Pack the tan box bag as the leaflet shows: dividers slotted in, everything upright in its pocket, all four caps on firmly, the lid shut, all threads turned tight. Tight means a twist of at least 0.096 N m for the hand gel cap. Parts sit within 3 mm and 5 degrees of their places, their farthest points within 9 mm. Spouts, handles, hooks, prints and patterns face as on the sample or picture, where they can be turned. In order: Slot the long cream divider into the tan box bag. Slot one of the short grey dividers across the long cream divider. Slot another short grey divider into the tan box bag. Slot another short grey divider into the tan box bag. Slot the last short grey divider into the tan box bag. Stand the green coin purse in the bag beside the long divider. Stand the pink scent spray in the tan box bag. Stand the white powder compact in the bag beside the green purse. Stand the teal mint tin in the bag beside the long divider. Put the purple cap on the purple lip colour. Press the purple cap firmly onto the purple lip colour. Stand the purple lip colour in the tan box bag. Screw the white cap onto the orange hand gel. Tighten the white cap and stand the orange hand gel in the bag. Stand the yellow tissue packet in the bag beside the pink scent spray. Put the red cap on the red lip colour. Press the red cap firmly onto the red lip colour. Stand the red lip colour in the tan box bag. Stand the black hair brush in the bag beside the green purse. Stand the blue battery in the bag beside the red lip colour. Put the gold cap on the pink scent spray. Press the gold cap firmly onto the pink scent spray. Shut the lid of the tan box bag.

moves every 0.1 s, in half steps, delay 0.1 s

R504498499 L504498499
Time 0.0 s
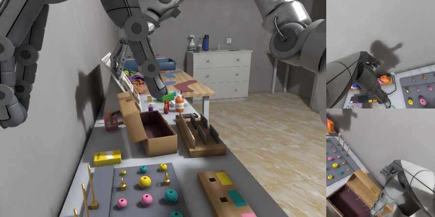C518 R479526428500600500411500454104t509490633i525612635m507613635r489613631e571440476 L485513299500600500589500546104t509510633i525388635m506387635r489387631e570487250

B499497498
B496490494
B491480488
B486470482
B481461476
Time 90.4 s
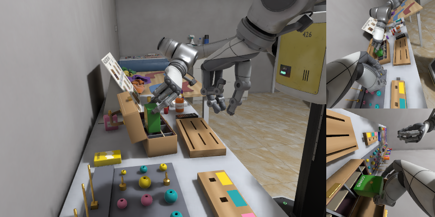C518 R491557420427565480522494403034t513516634i517584635m507548568r489547560e526527540 L532538364500600500563500422012t516463634i526436635m507435636r489457571e623471305

R502534502t498514498
R504538503t498514498e513550496
R502536502t498514498e515554497
R502530502t498514498
R502522502t498514498
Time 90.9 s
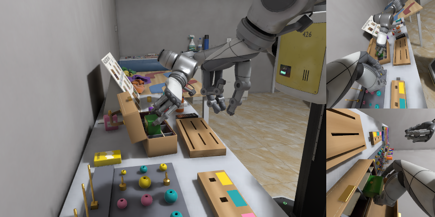C518 R491566420427565479522494403034t513516634i517584635m507548568r489547560e529537540 L532538365500600500563500422012t516463634i526436635m507435636r489457571e623471305

R504516503t499514498
R504510503t499514498
Rt499514498
Rt499514498
Rt499514498
Rt499514498
Rt499514498
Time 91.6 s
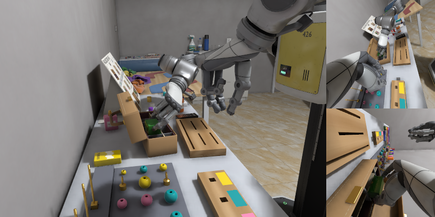C518 R491569420427565479522494403034t513516634i517584635m507548568r489547560e529539540 L532538365500600500563500422012t516463634i526436635m507435636r489457571e623471305

Rt499514498
Rt499507499i500493499
Rt500501500i500499500
Rt500499500i500501500
hold
Ri500501500
Rt500500499
Rt499496500i500505500m500500501r500500501
Rt499494500i500507500m500499506r500498505
Rm500498508r500497507
Rt500499500i500502500m500499508r500498507
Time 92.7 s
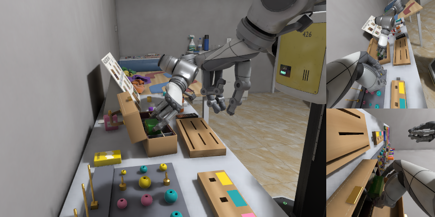C518 R491569420427565480522494403044t512509634i517592635m507547572r489545564e529539540 L532538365500600500563500422012t516463634i526436635m507435636r489457571e623471305

Rm500500505r500499505
Rm500501503r500500504
Rm500500502
hold
Rm500500501
R502488502
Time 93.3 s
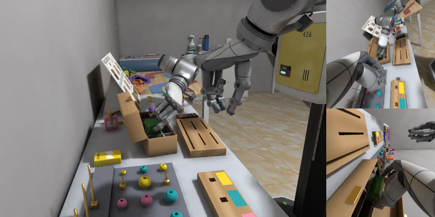C518 R491569420427565480522494403045t512509633i517593635m506547580r489544571e529539540 L532538365500600500563500422012t516463634i526436635m507435636r489457571e623471305

R502470502
R503450507500502498500e490468500
R503440515499504492500e489458506
R507434538497506483500e497456528
R512436567496510475500e508458554
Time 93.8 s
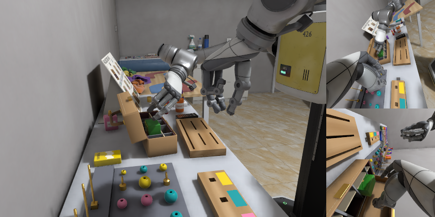C518 R491559422429568481520493402045t512509633i517593635m506547580r489544571e528533540 L532538364500600500563500422012t516463634i526436635m507435636r489457571e623471305

R516438592495514471500e520454571
R518442603496514469500e528456578
R519448607497514471500e538462584
R521456609499514471500e544464583
R520460611499514471500e552464585
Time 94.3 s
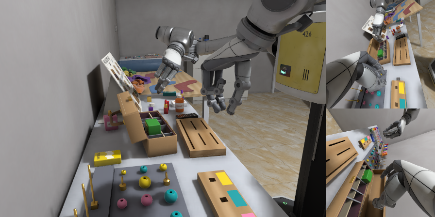C518 R497543450448584486504486401045t512509633i517593635m506547580r489544571e536520563 L532538365500600500563500422012t516463634i526436635m507435636r489457571e623471305

R520464613499516473500
R520466613501516474500
R522470614501516474500
R520474615501516474500
R520478615503516472500
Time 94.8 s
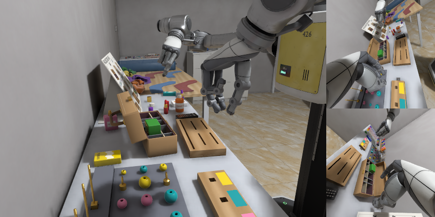C518 R502536476465593490489486402045t512509633i517593635m506547580r489544571e549513580 L532538365500600500563500422012t516463634i526436635m507435636r489457571e623471305

R520482615505516470500
R520488615505518470500
R518496605505518470500
R516506590505518472500
R512518569506516477500
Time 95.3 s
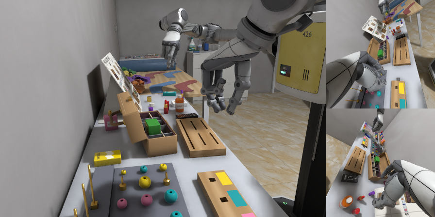C518 R508533507491600497470495405045t512509633i517593635m506547580r489544571e572502596 L533538365500600500563500422012t516463634i526436635m507435636r489457571e623471305

R506524544505512483500
R504522523504506489500
hold
hold
hold
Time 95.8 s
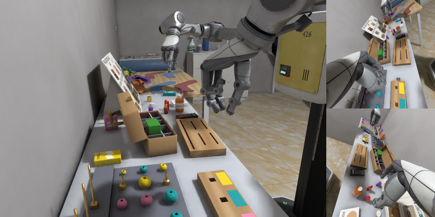C518 R509538513500600500464500407045t512509633i517593635m506547580r489544571e575501597 L532538365500600500563500422012t516463634i526436635m507435636r489457571e623471305

hold
hold
R502498498
hold
R502498498
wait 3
Lt499505501i499493502m499503497
Lt497519503i499477504m498514484
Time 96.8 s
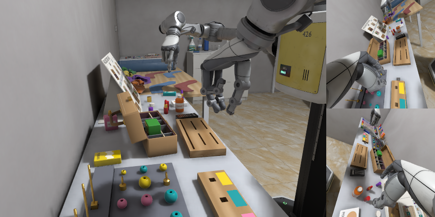C518 R509537513500600500464500407045t512509633i517593635m506547580r489544571e574501597 L532538365500600500563500422012t516463634i526435635m507435635r489457571e623471305

Lt494535502i495464502m499519464
Lt494538499i492462497m500511456
Lt496528496m501501465
Li495489497m501499482
hold
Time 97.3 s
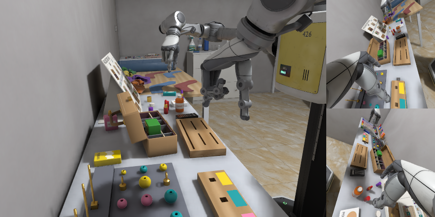C518 R509537513500600500464500407045t512509633i517593635m506547580r489544571e574501597 L532538365500600500563500422070t509507634i518389635m506452584r489457571e623471305

Lm500501498
hold
L498498502
L486494508
L469488515498500500500
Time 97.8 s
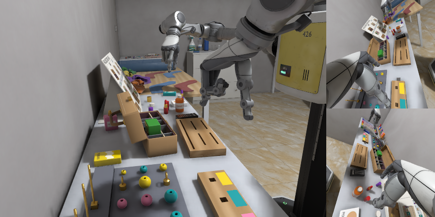C518 R510537513500600500464500407045t512509633i517593635m506547580r489544571e574501597 L531538365500600500563500422072t509510633i516390635m506453581r489457571e622470305

L453480526494502501500
L436474537494502501500
L423470553493502503500
L414466570493502503500
R502498500500502500500 L409462587493502505500e385486552
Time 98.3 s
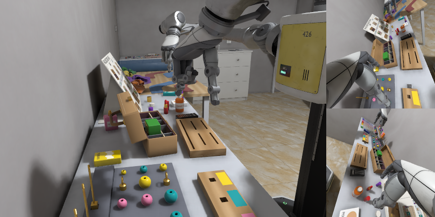C518 R509537513500600500464500407045t512509633i517593635m506547580r489544571e574501597 L516532375500600495561496421072t509510633i516390635m506453581r489457571e606467310

L407460607495502505500e379494563
L410462624497504506500
L416464639
L425466653503502505500e384504599
L439470660e394514603
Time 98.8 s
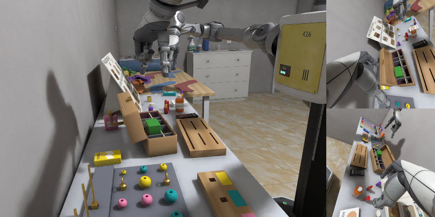C518 R509538513500600500464500407045t512509633i517593635m506547580r489544571e574500597 L490522410498600492559495420072t509510633i516390635m506453581r489457571e570464333

L453476660506502503500e405516607
L468480655508502501500e420516607
L480484645508500499500e433520602
L491490630508500499500e445522592
L496494609506500499500e459518580
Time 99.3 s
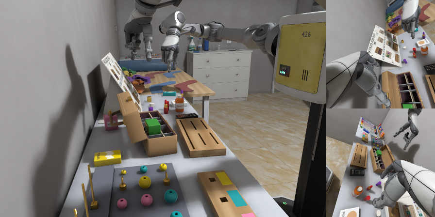C518 R509538513500600500464500407045t512509633i517593635m506547580r489544571e575500597 L481518450499600497559498419072t509510633i516390635m506453581r489457571e550467360

L502496588506500499500e470516566
L505496564e477518549
L503498537504500501500
hold
L504498501
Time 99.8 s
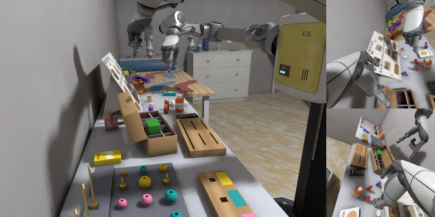C518 R509538513500600500464500407045t512509633i517593635m506547580r489544571e574500597 L481517465500600500558500419072t509510633i516390635m506453581r489457571e545470371

hold
hold
L489484496t500497501i500501500
L475474493t501494501i500504501
L461488493t502491500i500506500
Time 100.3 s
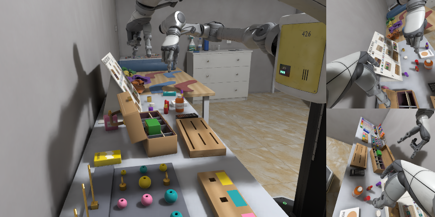C518 R509537513500600500464500407045t512509633i517593635m506547580r489544571e575500597 L478515464500600500558500419067t509507634i516395636m506453581r489457571e545470372

L451514491t502490500i500506499
L447534490t502491500i500506499
L451540489500498500500t502490500i500507499
L457544490t502490500i500508500
L461544491t502489500i500510500e484536532
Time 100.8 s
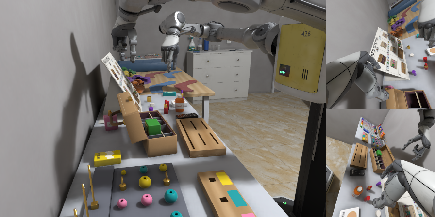C518 R509538513500600500464500407045t512509633i517593635m506547580r489544571e574500597 L466522462501600500559499419048t511493634i517404635m506453581r489457571e542476377

L463548491t502490500i500510500e484536534
L463550493t502490500i500511500e488538532
L465552494t502491500i500511500
L469554492t501493500i500511500
L471554493t501494500i500505500
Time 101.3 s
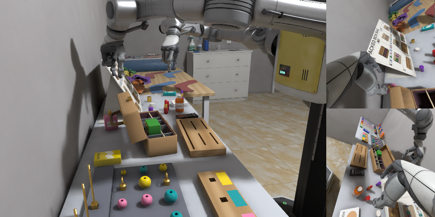C518 R509538513500600500464500407045t512509633i517593635m506547580r489544571e575500597 L455537461501600500559500419022t514476634i517422636m506453580r489457571e538488386

L475556493t500499500i499504500
L477558494t500498500
L481560494i500504499m500500499
L484560497t500493499i501509498m500500497r500500498
L489560496t500499500i500501500m500499500r500500501e496540534
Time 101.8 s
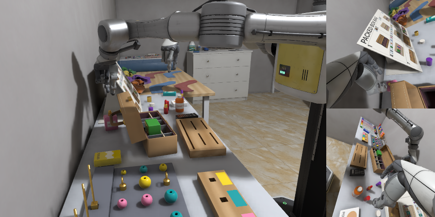C518 R509538513500600500464500407045t512509633i517593635m506547580r489544571e575500597 L448553460501600500559500419015t515472634i517429635m507453579r489457571e536499393

L494554497t500497500i500503500m500500501r499500500e497534528
L498544498t499502501i499496501r500500501e498528522
L503524496m500500501
L505508497t500502500
hold
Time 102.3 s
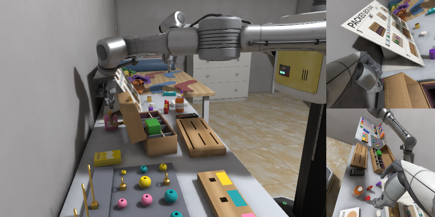C518 R509538513500600500464500407045t512509633i517593635m506547580r489544571e575501597 L446563459500600500559500419016t515472635i516427635m507453580r489457571e536504395

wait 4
L506496499
hold
L507496497
hold
hold
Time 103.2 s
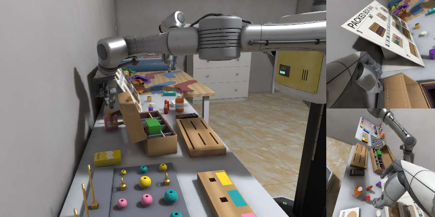C518 R509538513500600500464500407045t512509633i517593635m506547580r489544571e575500597 L447562460500600500559500419016t515473634i516427636m507453580r489457571e536504394

hold
L502516498
L503534496
L505542497
L505534497
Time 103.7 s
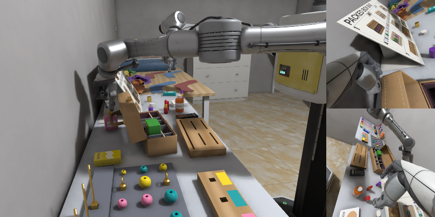C518 R509538513500600500464500407045t512509633i517593635m506547580r489544571e575500597 L447567459500600500559500419016t515473634i516427636m507453580r489457571e536508395

L504520499
hold
hold
Lt500498500i500502500
Lt501495500i500506500
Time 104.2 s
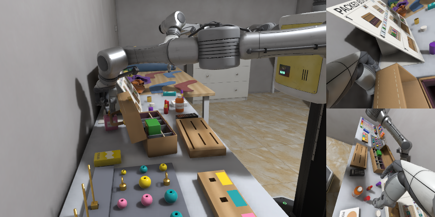C518 R509538513500600500464500407045t512509633i517593635m506547580r489544571e575500597 L446571459501600500559499419016t515472634i516427636m507453580r489457571e536510396

Lt502491500i501509500
Lt502489500i501506500
Lt501496500i501508499
Lt500500499i501505499
Lt500495498i501510497m500500498r500500499
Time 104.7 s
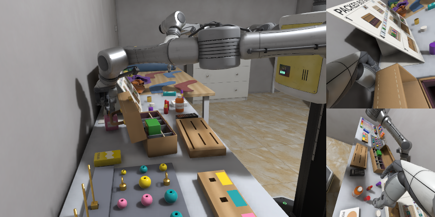C518 R509537513500600500464500407045t512509633i517593635m506547580r489544571e575500597 L446571459500600500559500419005t516465635i517434636m507453580r489457571e536510396

Lt501489497i502512496m500500496r500500497
Lt501487496i502513495
Lt501487496m500500497r500500497
L506496499t501487496i502512496m500500497r500500497
L504486499t501487496m500500497r500500497
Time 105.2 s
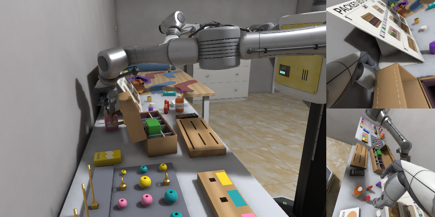C518 R509538513500600500464500407045t512509633i517593635m506547580r489544571e575500597 L446571459501600500559500419002t516464634i518438635m507453576r489457567e536510396

L504474499t501487496m500500497r500500497
L504466499t501487496m500500497r500499497
L505466497t501492498i501508498m500500497r500499497
L505478497t500493498i500507498m500500497
Lt501492498i501509497m500500497r500499498
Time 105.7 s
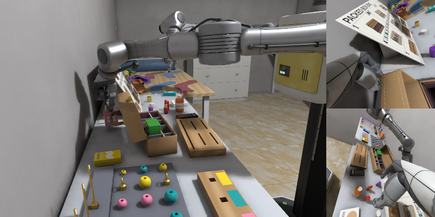C518 R509537513500600500464500407045t512509633i517593635m506547580r489544571e575500597 L446565459500600500559500419003t516464634i518437635m507453571r489456562e536506395

L504496499t500490497i501510496m500499497
Lt501488497i502512496r500499499
Lt501487496i502512496r499498499
Lt501487496
L504492499t501487496i502513495
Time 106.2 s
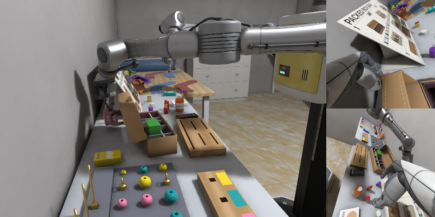C518 R509538513500600500464500407045t512509633i517593635m506547580r489544571e575500597 L446565459500600500559500419003t516464634i517438635m507452568r489454560e536506395

L504472499500496500500t501488496
L503446496500490500500t501488496e499464504
L499420494500476500500t501487496
L494402491500462502500t501487496i502512496
L494402491500454502500t501487496
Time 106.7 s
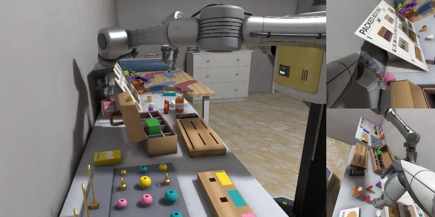C518 R509538513500600500464500407045t512509633i517593635m506547580r489544571e575500597 L445550459500600500571500430003t516464634i517438635m507452568r488453560e537495392

L494410491500452500500t501487496
L496420489500450500500t501487496e509440518
L500426490500450502500t501487496
L506434489498450502500t501487496
L510442492498450502500t501487496
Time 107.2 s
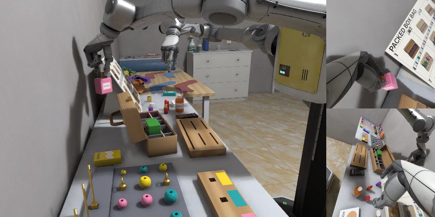C518 R509538513500600500464500407045t512509633i517593635m506547580r489544571e575500597 L444531457500600499593500464003t516464634i517438635m507452568r488453560e539482393

L516450493500450502500t500487496
L522456492500450502500t500487496
L528462491500452500500t500487496e513462527
L536468492500452500500t500487496
L546476494498450500500t500487496
